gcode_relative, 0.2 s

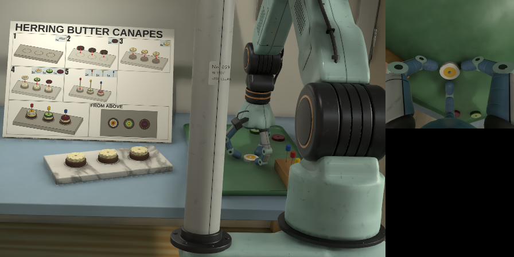R 506 17 6, 0 0 -100, 94 35 0, 47, tips 0 -32 133, 27 16 132, -27 15 132. Base. Camera -916 326 604, 93 -11 -34, -9 -99 7

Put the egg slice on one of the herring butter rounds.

G91 G1 X0.0 Y0.0 Z-3.7 A0.0 B0.0 C0.0 S47.6
